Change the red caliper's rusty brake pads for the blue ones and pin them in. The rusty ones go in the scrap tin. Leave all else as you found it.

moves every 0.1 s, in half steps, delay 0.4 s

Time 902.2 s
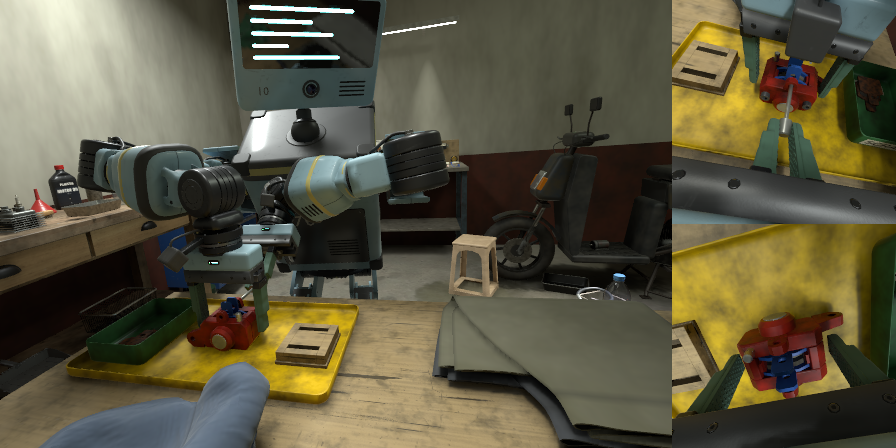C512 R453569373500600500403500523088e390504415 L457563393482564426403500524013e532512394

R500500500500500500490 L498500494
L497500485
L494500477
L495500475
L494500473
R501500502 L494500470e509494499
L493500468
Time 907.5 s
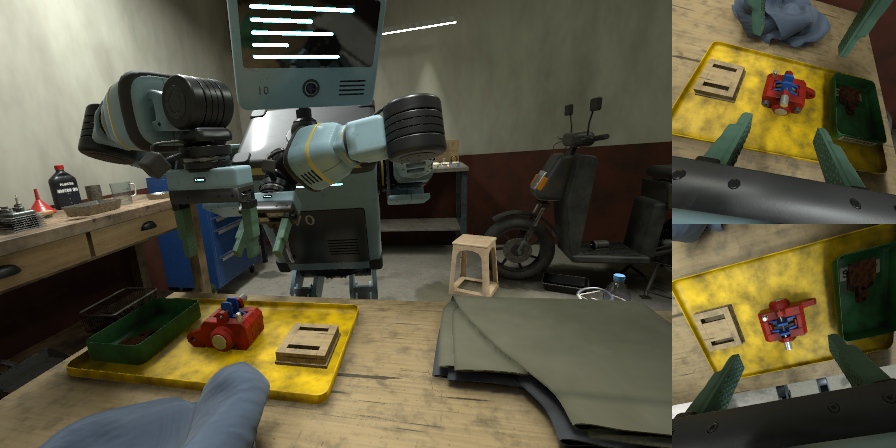C512 R453539373500600500403500524096e392489419 L459548398482565426403500524070e532499396

hold
hold
hold
hold
hold
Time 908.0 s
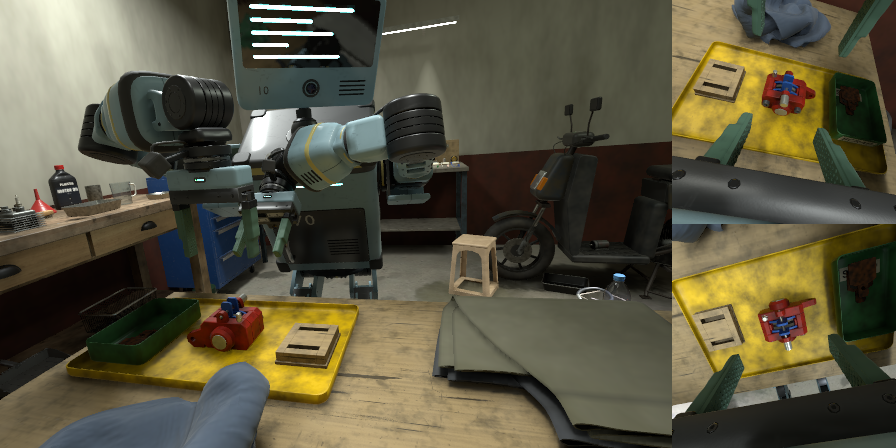C512 R453539373500600500403500524096e392489419 L459548398482565426403500524070e532499396

done
